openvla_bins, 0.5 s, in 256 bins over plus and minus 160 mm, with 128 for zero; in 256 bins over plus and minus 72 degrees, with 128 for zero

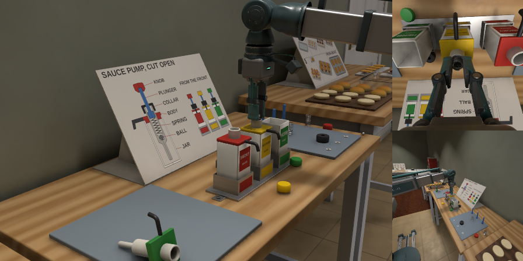R 146 -43 1020, 0 96 30, -60 24 -76, 17. Base. Camera 425, -1 -96 -29

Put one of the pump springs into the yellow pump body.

128 128 128 128 128 128 79 128 128 128
